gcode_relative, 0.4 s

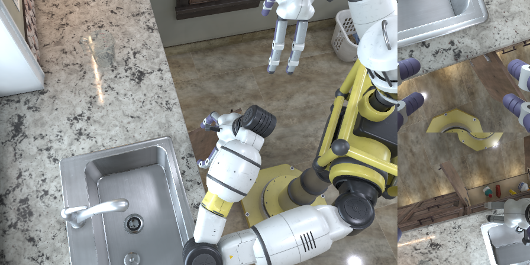R 467 0 1337, 0 0 -100, -41 91 0, 202, tips 29 -117 235, 29 116 235, -29 116 235, -29 -116 235. L 555 258 918, 41 3 -91, 33 -93 12, 130, tips 29 78 235, 29 -78 235, -29 -78 235, -29 77 235. Camera 442 820 2199, 12 -42 -90, -91 -41 7

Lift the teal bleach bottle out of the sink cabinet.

T1 G91 G1 X-0.1 Y0.2 Z0.0
T2 G91 G1 X-28.7 Y-53.1 Z-74.6 A3.8 B5.8 C14.5 S130.5
